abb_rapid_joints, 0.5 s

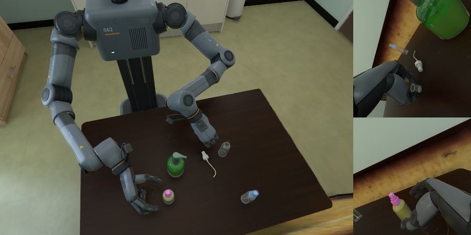R joints 49 30 -37 65 -128 27 -110, 754 17 60, 28 82 -50, 94 -33 0, 70, tips 17 3 124, 27 89 125, 6 90 125, -13 41 67. L joints 35 52 -47 114 13 -100 62, 578 265 23, -3 41 -91, -95 -29 -10, 6, tips 16 -29 123, 25 -59 124, 6 -44 72, -13 -40 64. Torso joints 556. Camera 900 50 766, -52 12 -84, 21 98 1
T_ROB_R: MoveAbsJ [49.4,29.8,-37.4,65.1,-127.8,27.4,-110.3], vmax, fine, tool0;
T_ROB_R: g_MoveTo 69.6;
T_ROB_R: Set_thumb [16.8,3.5,123.6];
T_ROB_R: Set_index [27.4,89.4,124.9];
T_ROB_R: Set_middle [5.6,89.9,125.1];
T_ROB_R: Set_ring [-13.1,40.5,66.6];
T_ROB_L: MoveAbsJ [34.8,51.8,-47.4,113.8,12.6,-100.0,61.5], vmax, fine, tool0;
T_ROB_L: g_MoveTo 6.0;
T_ROB_L: Set_thumb [16.3,-29.1,123.0];
T_ROB_L: Set_index [24.6,-59.3,124.4];
T_ROB_L: Set_middle [5.6,-43.8,72.2];
T_ROB_L: Set_ring [-13.2,-40.4,64.2];
Set_torso [555.9];

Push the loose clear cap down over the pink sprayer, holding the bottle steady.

T_ROB_R: Set_thumb [16.9,3.5,123.3];
T_ROB_R: Set_index [27.4,89.6,124.9];
T_ROB_R: Set_middle [5.6,90.1,125.1];
T_ROB_R: Set_ring [-13.2,40.7,66.4];
T_ROB_L: MoveAbsJ [35.4,50.7,-42.6,116.7,17.4,-102.0,61.0], vmax, fine, tool0;
T_ROB_L: g_MoveTo 0.0;
T_ROB_L: Set_thumb [17.7,-32.9,122.7];
T_ROB_L: Set_index [24.6,-56.3,123.4];
T_ROB_L: Set_middle [5.6,-43.9,66.6];
T_ROB_L: Set_ring [-13.2,-41.5,59.6];
